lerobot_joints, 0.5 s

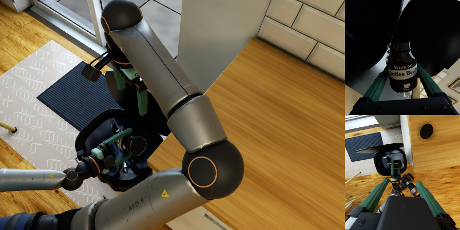R joints -6 129 27 101 -48 98 -94, 347 -346 1111, -1 0 -100, -87 -50 1, 80. L joints 50 -16 -103 65 -36 -35 40, 396 -325 783, 56 -80 -21, 53 16 83, 70. Torso joints 272. Camera -47 -358 1671, 51 -12 -85, -14 -99 5
{"right_j1.pos": -6.4, "right_j2.pos": 129.1, "right_j3.pos": 27.4, "right_j4.pos": 101.0, "right_j5.pos": -47.8, "right_j6.pos": 97.9, "right_j7.pos": -94.0, "right_grip.pos": 100, "left_j1.pos": 49.5, "left_j2.pos": -16.4, "left_j3.pos": -103.2, "left_j4.pos": 65.3, "left_j5.pos": -35.8, "left_j6.pos": -35.4, "left_j7.pos": 40.4, "left_grip.pos": 88, "t1.pos": 272.0}

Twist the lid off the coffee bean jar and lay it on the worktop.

{"right_j1.pos": -6.5, "right_j2.pos": 128.9, "right_j3.pos": 27.4, "right_j4.pos": 100.9, "right_j5.pos": -47.8, "right_j6.pos": 97.9, "right_j7.pos": -94.2, "right_grip.pos": 100, "left_j1.pos": 49.3, "left_j2.pos": -14.8, "left_j3.pos": -100.2, "left_j4.pos": 64.2, "left_j5.pos": -37.3, "left_j6.pos": -31.6, "left_j7.pos": 60.9, "left_grip.pos": 76, "t1.pos": 272.2}
